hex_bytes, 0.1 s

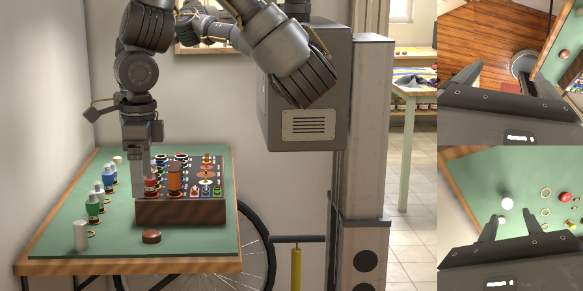R -320 515 1996, 0 100 -1, 100 0 0, 53. L -151 370 1022, 0 100 0, -1 0 100, 110. Base. Camera 644, 0 29 96, 100 2 0

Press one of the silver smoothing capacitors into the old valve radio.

8157FB84E80080080085A800800800800800800000800800800
